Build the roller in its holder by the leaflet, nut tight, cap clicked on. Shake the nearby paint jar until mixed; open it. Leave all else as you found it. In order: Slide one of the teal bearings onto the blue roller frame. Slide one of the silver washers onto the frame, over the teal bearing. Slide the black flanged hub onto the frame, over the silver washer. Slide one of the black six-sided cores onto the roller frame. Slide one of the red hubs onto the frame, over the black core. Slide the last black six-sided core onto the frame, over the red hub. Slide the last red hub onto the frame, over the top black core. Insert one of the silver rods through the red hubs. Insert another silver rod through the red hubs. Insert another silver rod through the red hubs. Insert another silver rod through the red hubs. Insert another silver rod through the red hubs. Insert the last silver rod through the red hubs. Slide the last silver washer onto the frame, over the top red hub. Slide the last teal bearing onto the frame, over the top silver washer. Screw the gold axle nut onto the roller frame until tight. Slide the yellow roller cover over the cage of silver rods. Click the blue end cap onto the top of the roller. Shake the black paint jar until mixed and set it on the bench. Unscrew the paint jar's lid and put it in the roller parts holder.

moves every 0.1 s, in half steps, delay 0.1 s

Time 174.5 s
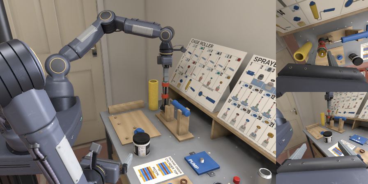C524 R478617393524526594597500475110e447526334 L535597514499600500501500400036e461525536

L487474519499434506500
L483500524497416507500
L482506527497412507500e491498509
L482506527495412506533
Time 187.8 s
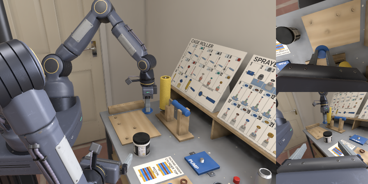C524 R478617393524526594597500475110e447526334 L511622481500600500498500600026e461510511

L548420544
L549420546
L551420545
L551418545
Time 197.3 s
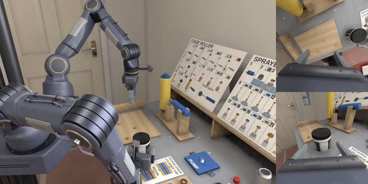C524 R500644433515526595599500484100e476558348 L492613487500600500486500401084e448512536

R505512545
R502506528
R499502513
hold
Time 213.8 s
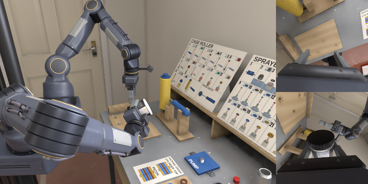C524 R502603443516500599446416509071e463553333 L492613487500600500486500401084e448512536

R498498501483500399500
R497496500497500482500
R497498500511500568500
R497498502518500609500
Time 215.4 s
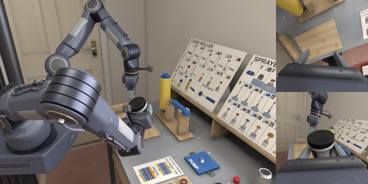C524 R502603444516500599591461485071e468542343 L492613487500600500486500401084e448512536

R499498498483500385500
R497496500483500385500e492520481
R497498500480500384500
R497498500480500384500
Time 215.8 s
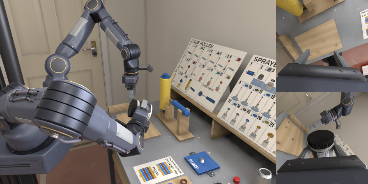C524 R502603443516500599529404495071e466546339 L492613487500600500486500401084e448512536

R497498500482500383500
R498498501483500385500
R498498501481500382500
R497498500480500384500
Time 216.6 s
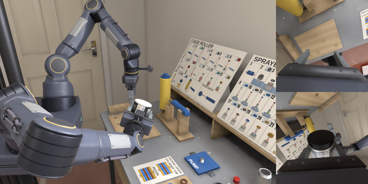C524 R502603443516500599409461515071e460559329 L492613487500600500486500401084e448512536

R498498501520500616500
R496498501520500616500
R498498501519500614500
R498496501520500616500
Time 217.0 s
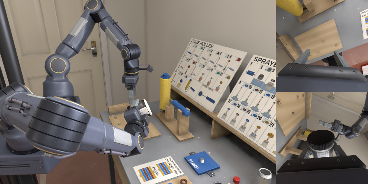C524 R502603443516500599470405505071e464551335 L492613487500600500486500401084e448512536

R498496501519500618500
R497498500518500617500
R498498501520500616500
R498498501521500617500
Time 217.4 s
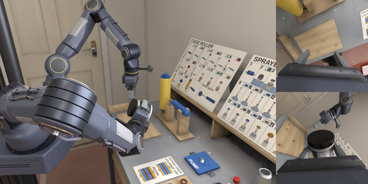C524 R502603443516500599554416492071e467544340 L492613487500600500486500401084e448512536

R498498501518500609500
R497496500510500566500
R497496500504500524500
hold
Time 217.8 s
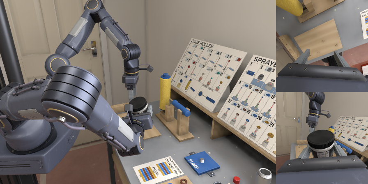C524 R502603444516500599596475485071e468541344 L492613487500600500486500401084e448512536

hold
R498498501493500451500
R498498501484500401500
R497498500480500384500
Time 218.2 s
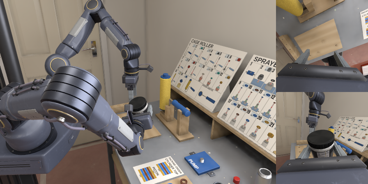C524 R502603444516500599592463485071e468541344 L492613487500600500486500401084e448512536

R497498500480500384500e492518481
R497498500481500382500
R497498500482500383500
R497496500481500382500
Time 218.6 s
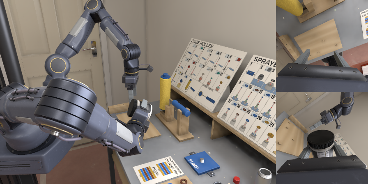C524 R502603444516500599531405495071e466546339 L492613487500600500486500401084e448512536

R497498500481500382500
R498498501482500383500
R498498501480500384500e488530479
R497498500479500383500
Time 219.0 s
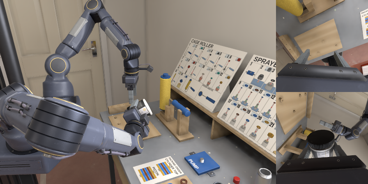C524 R502603444516500599445417509071e463553333 L492613487500600500486500401084e448512536

R497498500484500401500
R497498500497500482500
R498496501512500570500
R497496502520500608500
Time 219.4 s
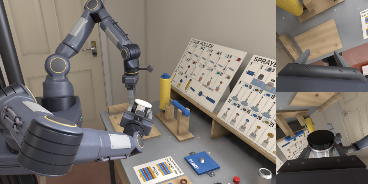C524 R502603443517500599409460515071e460558330 L492613487500600500486500401084e448512536

R498498501519500614500
R498498501520500616500
R498498501519500614500
R497498500519500618500
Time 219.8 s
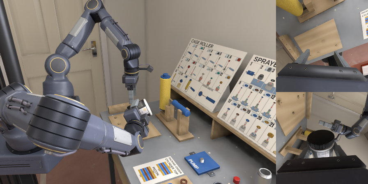C524 R502603444517500599469405505071e464550335 L492613487500600500486500401084e448512536

R497496500519500618500
R498498501521500617500
R498498501521500617500
R498498501520500616500
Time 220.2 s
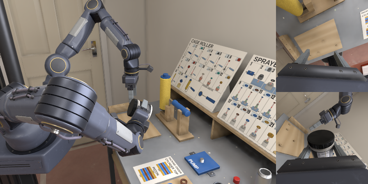C524 R502603443516500599555417491071e467544341 L492613487500600500486500401084e448512536

R497498500516500603500
R497498500503500518500
R498498501490500429500
R497498500483500392500
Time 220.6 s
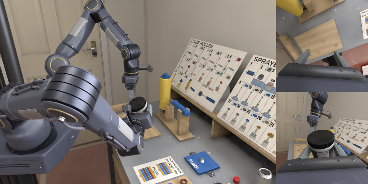C524 R502603444516500599590460485071e468541344 L492613487500600500486500401084e448512536

R499496498482500383500
R497498500480500384500e491518484
R498498501482500383500
R497496502480500384500
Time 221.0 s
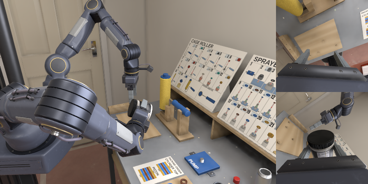C524 R502603443516500599529404495071e466545339 L492613487500600500486500401084e448512536

R499498498481500382500
R497498500481500382500
R497498500482500383500
R497496500481500382500
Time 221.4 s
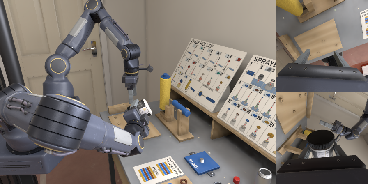C524 R502603444516500599446417509071e463552334 L492613487500600500486500401084e448512536

R497496500483500399500
R498498501498500480500
R498498501511500568500
R498498501517500608500
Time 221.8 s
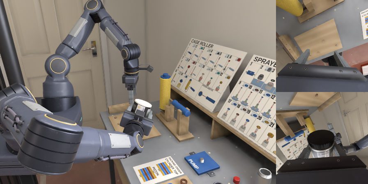C524 R502603443516500599409460515071e461558330 L492613487500600500486500401084e448512536

R498496501520500616500
R497498500521500617500e520462532
R497498500519500614500
R498498501519500614500
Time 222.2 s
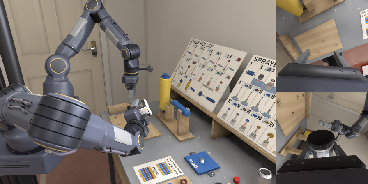C524 R502603443516500599470405505071e464549336 L492613487500600500486500401084e448512536

R498498501519500618500
R498496501519500618500
R498496501520500616500
R497498500520500616500
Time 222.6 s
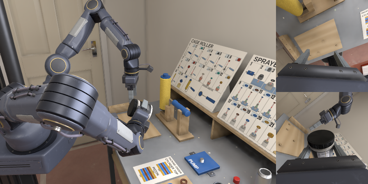C524 R502603443516501599555417492071e467543342 L492613487500600500486500401084e448512536

R497498500518500609500
R498498501512500570500
R498498501504502524500
hold
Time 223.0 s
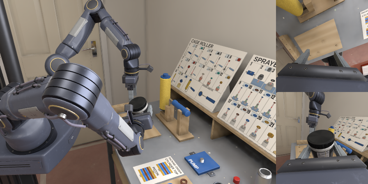C524 R502603443516500599596475485071e469540345 L492613487500600500486500401084e448512536

R497498500500500500500
hold
R498498501499500491500
R498496501493500451500
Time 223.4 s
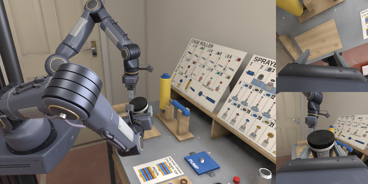C524 R502603443516500599596477484071e469540345 L492613487500600500486500401084e448512536

R497496500486500407500
R497498500482500388500
R497498500480500384500
R497498500480500384500
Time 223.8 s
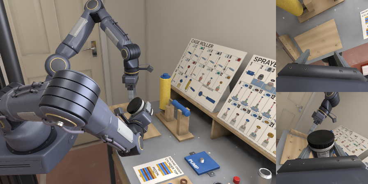C524 R502603444516500599567427489071e468543342 L492613487500600500486500401084e448512536

R497498500481500382500
R497498500482500383500
R497498500481500382500
R498498501481500382500
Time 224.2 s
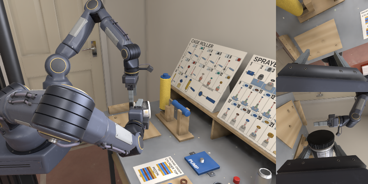C524 R502603443516500599487401502071e465548337 L492613487500600500486500401084e448512536

R498496501480500384500
R497498500479500383500
R497498500482500398500
R497498500497500482500e500504500
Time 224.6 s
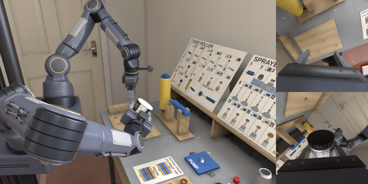C524 R502603444516501599415449514071e462556331 L492613487500600500486500401084e448512536

R498498501513500567500
R498496501518500609500
R498496501520500616500
R497496500520500616500
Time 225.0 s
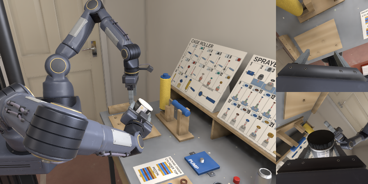C524 R502603443516500599432427511071e463552333 L492613487500600500486500401084e448512536

R498498501520500616500
R498498501519500618500
R498498501519500618500
R497498500519500618500
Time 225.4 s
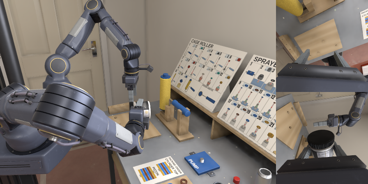C524 R502603443516500599513401498071e466546339 L492613487500600500486500401084e448512536

R497498500519500614500
R498496501520500616500
R498496501518500602500
R498498501503500518500
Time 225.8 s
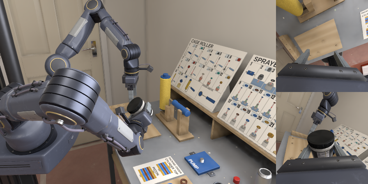C524 R502603443516500599585449486071e468541344 L492613487500600500486500401084e448512536

R497498500489502432500
R497498500484500389500
R497498500481500386500
R500498500481500382500
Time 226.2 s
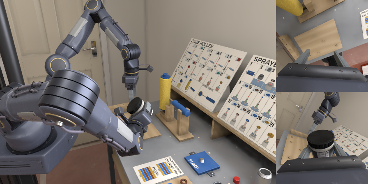C524 R502603444516500599568427489071e467543342 L492613487500600500486500401084e448512536

R497498500482500383500e493518483
R497498500480500384500
R497496500480500384500
R497498500481500382500
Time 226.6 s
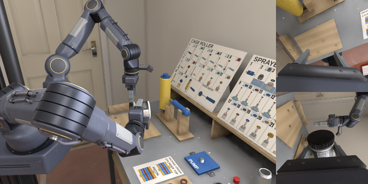C524 R502603443516500599487401502071e465547338 L492613487500600500486500401084e448512536

R498498501481500382500
R498498501481500382500
R497498500483500399500
R497498500497500478500
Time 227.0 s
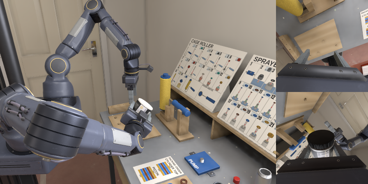C524 R502603444516500599416448514071e462554332 L492613487500600500486500401084e448512536

R496496501511500568500
R498496501518500609500
R498498501521500617500
R498498501521500617500
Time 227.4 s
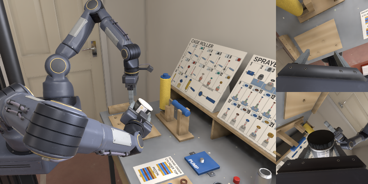C524 R502603443516501599432427512071e463552334 L492613487500600500486500401084e448512536

R498498501519500614500
R498496501518500617500
R498496501519500618500
R497498500520500616500
